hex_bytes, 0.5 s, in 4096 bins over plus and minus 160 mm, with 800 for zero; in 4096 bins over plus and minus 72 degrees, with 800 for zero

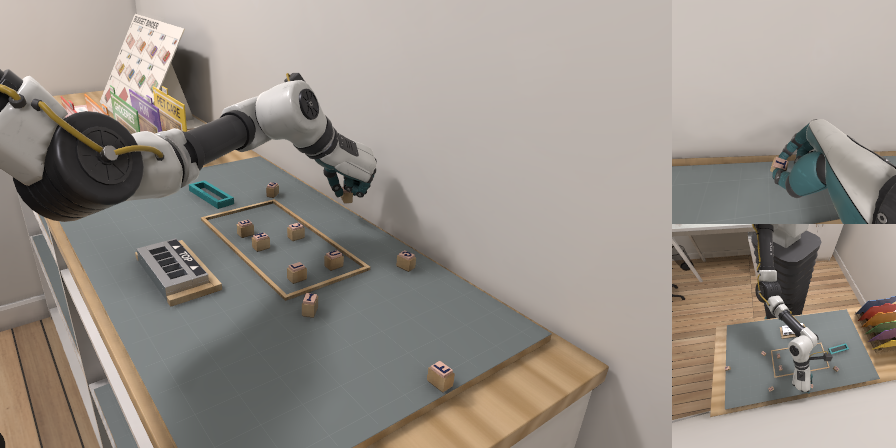R 26 368 869, -6 91 41, 98 -1 18, 3, tips 15 35 124, 16 60 125, 6 44 68, -9 40 59, -21 39 54. Base. Camera 440, 1 45 89, 100 -2 0

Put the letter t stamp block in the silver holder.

79F46868690C730475FFF8008008008008008008028027C97FB8107E27FA8127E0800800800
